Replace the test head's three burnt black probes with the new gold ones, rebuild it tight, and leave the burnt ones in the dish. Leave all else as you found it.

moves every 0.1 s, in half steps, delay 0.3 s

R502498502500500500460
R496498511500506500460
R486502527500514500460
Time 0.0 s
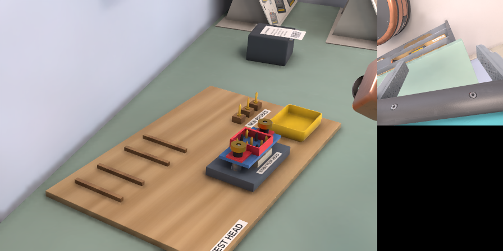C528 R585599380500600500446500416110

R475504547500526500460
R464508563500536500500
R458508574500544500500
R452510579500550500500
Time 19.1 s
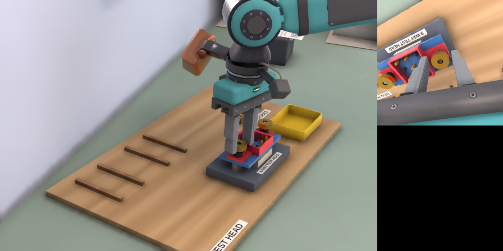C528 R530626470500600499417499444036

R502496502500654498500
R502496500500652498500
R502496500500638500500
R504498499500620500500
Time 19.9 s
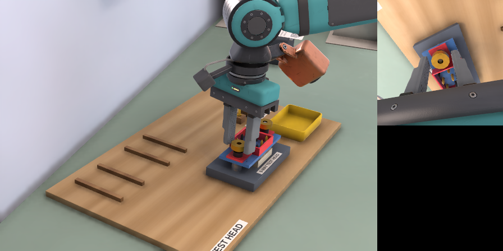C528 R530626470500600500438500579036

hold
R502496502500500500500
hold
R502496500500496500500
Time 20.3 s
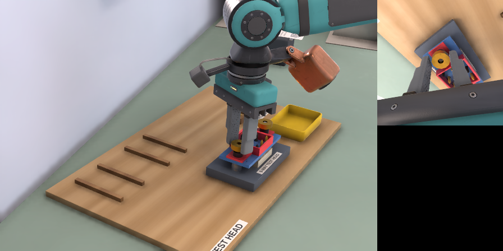C528 R530626470500600500445500583025

R502496500500470500500
R502496500500438500500
R502496500500402500500
R502496500500374500500
R502496500500358500500
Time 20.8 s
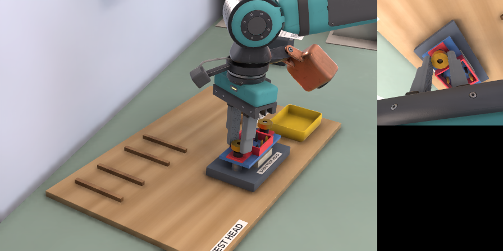C528 R530626470500600500436500576025

R502496500500350500500
R502496500500348500500
R502496500500346500500
R504496499500346500500
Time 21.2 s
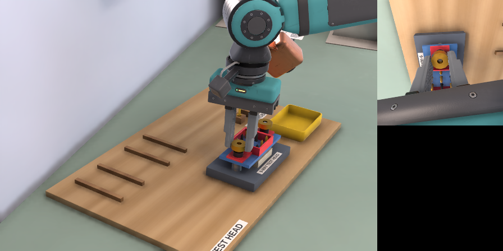C528 R530626470500600500402500517025

R504496499500346500500
R504496499500346500500
R504496499500346500500
R504496499500346500500
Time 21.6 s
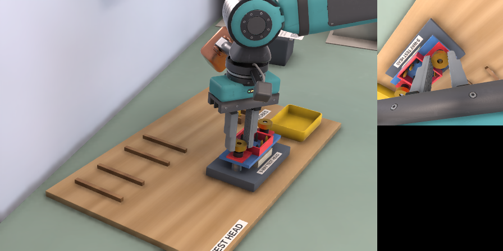C528 R530626470500600500420500440025

R504496499500346500500
R504496501500346500500
R504496501500346500500
R504496501500346500500
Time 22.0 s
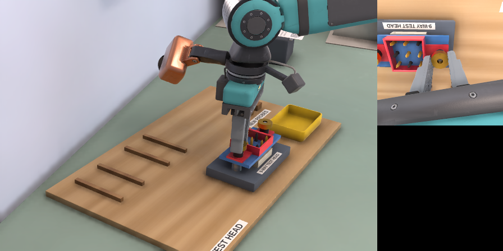C528 R530626470500600500489500401025

R504496501500346500500
R504496501500344500500
R504496499500344500500
R502496502500346500500
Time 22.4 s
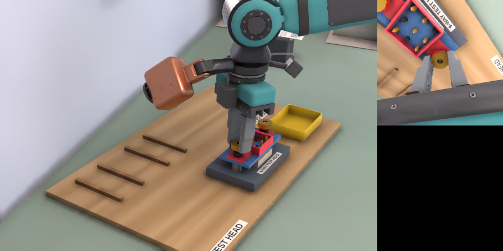C528 R530626470500600500565500424025

R502496502500346500500
R502496502500346500500
R502496502500346500500
R502496502500346500500
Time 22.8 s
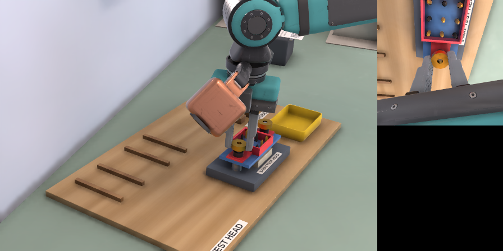C528 R530626470500600500600500496025

R502496502500348500500
R502496500500362500500
R502496500500382500500
R502496500500416500500
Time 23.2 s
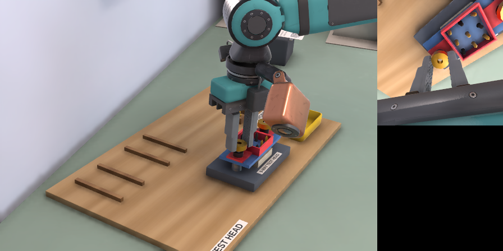C528 R530626470500600500571500570025

R502496502500446500500
R502496502500472500500
R502496502500486500511
hold
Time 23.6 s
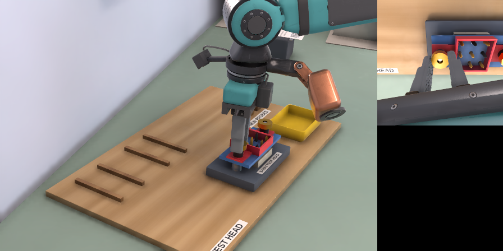C528 R530626470500600500526500597025

hold
R504498499
hold
hold
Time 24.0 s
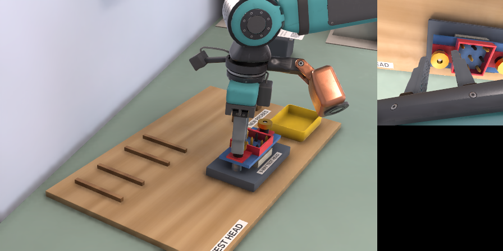C528 R530626471500600500520500598036

hold
R502498500500530500500
R502498502500564500500
R502498502500602500500
R502496502500628500500
R502496500500644500500
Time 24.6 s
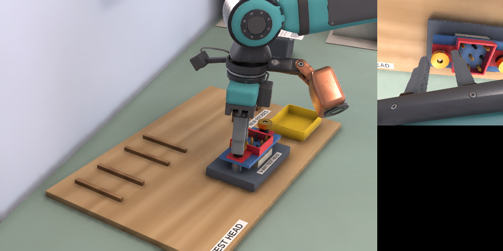C528 R530626470500600500531500595036

R502496500500652500500
R502498500500654500500
R502498502500656502500
R502498502500656502500
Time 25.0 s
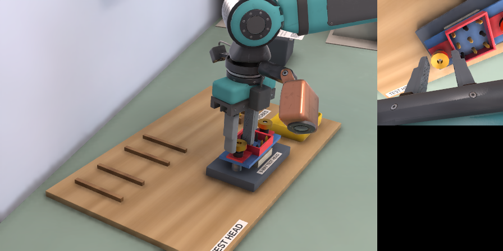C528 R530626470501600500590499543036

R504496501500656502500
R504496499500656502500
R504496499500654502500
R502498500500654500500
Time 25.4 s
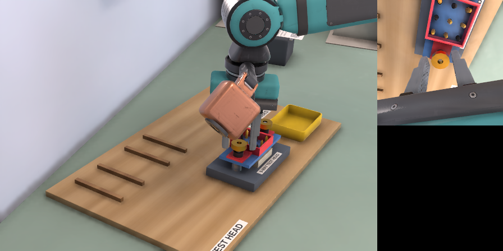C528 R530626471500600500593500463036

R502498500500654500500
R502498502500656500500
R502496502500656500500
R504496501502656500500
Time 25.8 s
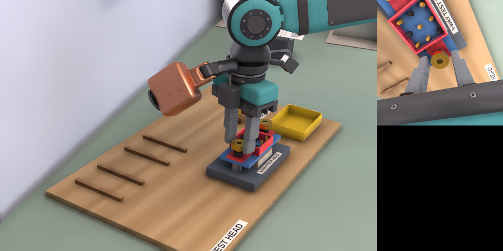C528 R530626470500600500546499411036

R502496500502656500500
R502498500502656500500
R502498500502656500500
R502498500502656500500
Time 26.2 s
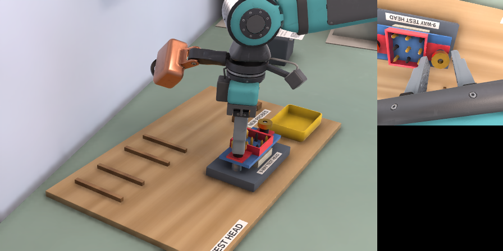C528 R530626471500600499465499406036

R502498500500654500500
R502496500500654500500
R502496502500654500500
R502496502500656498500
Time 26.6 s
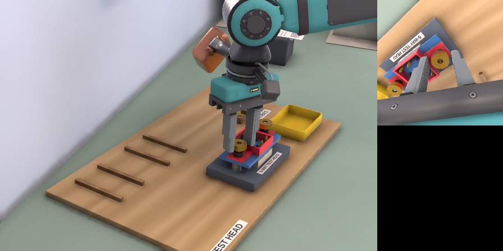C528 R530626470500600500407500462036

R502498502500654498500
R502498500500640498500
R504498499500618500500
R504498499500580500500
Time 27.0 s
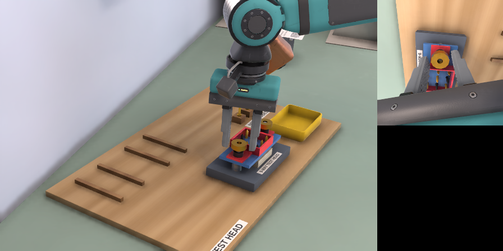C528 R530626470500600500409500542036

hold
R502496502
R502496502500506500464
hold
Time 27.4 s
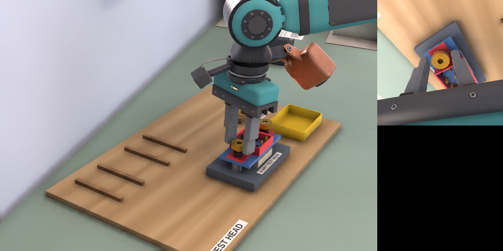C528 R530626470500600500443500582036

hold
hold
R502498500500494500500
R502498500500470500500
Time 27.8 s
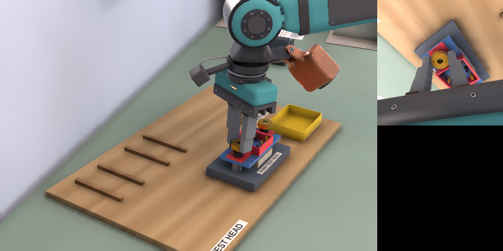C528 R530626470500600500445500583025

R502496500500438500500
R502496500500402500500
R502496500500376500500
R502496500500358500500
R502496500500350500500
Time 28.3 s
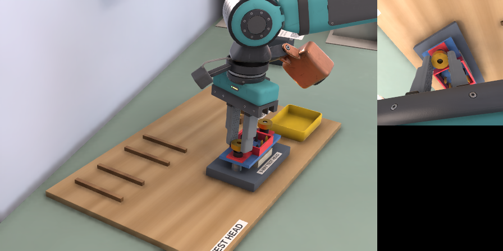C528 R530626470500600500426500567025

R502496500500346500500
R502496500500346500500
R502496500500346500500
R504496499500346500500
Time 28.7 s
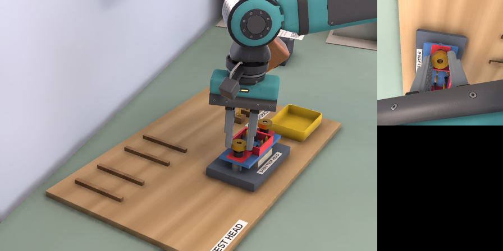C528 R530626470500600500400500497025

R504496499500346500500
R504496499498346500500
R504496501498346500500
R504496501498346500500
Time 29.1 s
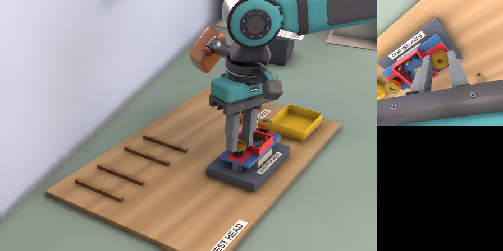C528 R530626470500600500434500425025

R504496501498346500500
R504496499498346500500
R504496499498346500500
R504496499498346500500
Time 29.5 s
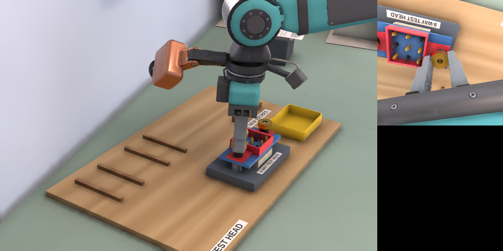C528 R530626470500600500510500400025

R502496500498346500500
R502496502498346500500
R502496502498346500500
R502496502498346500500
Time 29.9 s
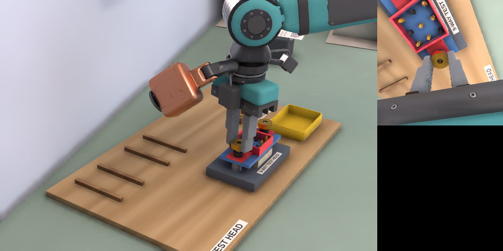C528 R530626470500600500579500439025

R502496502500346500500
R502496502500346500500
R502496500500346500500
R502496500500348500500
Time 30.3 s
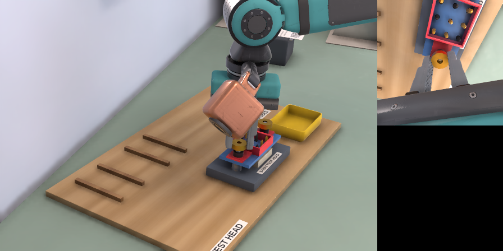C528 R530626470500600500599500516025

R502496500500360500500
R502496502500380500500
R502496502500414500500
R502498502500446500500
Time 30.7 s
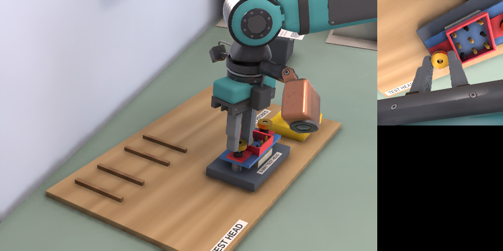C528 R530626470500600500557500582025

hold
R502498502500488500511
hold
hold
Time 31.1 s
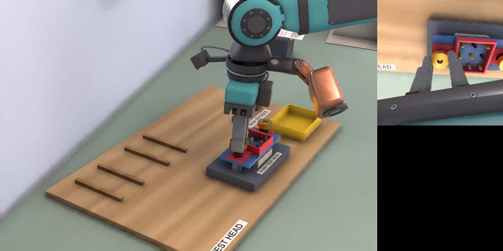C528 R530626470500600500522500598025

R504496499
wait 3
R502498500500530500500
R502498500500562500500
R502498500500602500500
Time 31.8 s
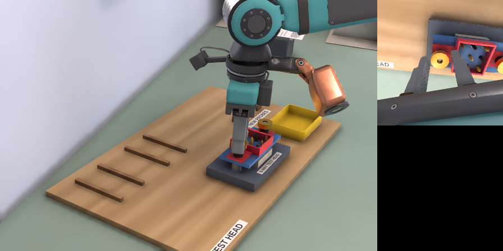C528 R530625470500600500520500598036

R502496502500628500500
R502496502500644500500
R502496502500652500500
R502498500500654500500
